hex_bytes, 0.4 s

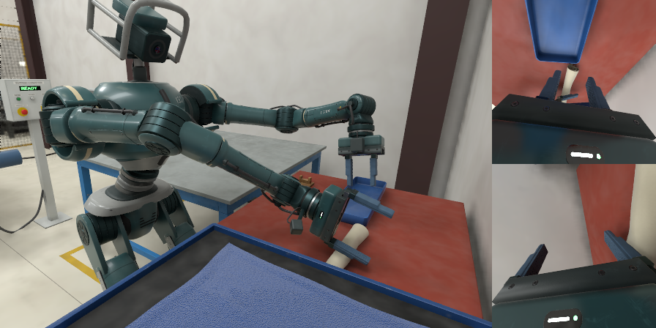R 261 302 505, 79 24 -56, -19 97 14, 109. L 316 268 728, -1 93 -37, 80 -21 -56, 48. Base. Camera 1248, 0 29 96, 100 -2 0

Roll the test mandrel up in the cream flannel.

8047C99D77F880E8000128008008008008008008F3800800800
